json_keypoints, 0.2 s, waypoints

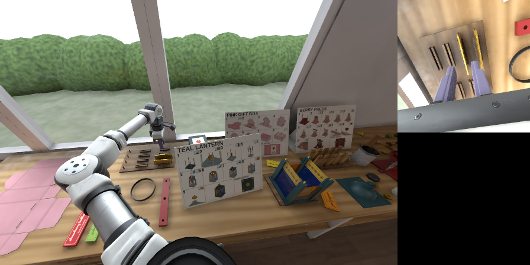R 826 132 139, -1 -1 -100, -100 2 1, 26. Base. Head -7 39. Camera 255 -10 674, 77 -9 -63, -12 -99 0
{"arm": {"points": [826.8, 133.2, 259.1, 848.8, 131.5, 139.0, 803.0, 132.5, 139.3]}, "base": [0.0, 0.0, 0.000], "head": [-0.122, 0.679]}

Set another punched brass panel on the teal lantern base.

{"arm": {"points": [829.7, 140.4, 224.7, 852.6, 140.0, 104.7, 806.8, 140.4, 104.7]}, "base": [-0.1, -0.1, 0.000], "head": [-0.124, 0.679]}
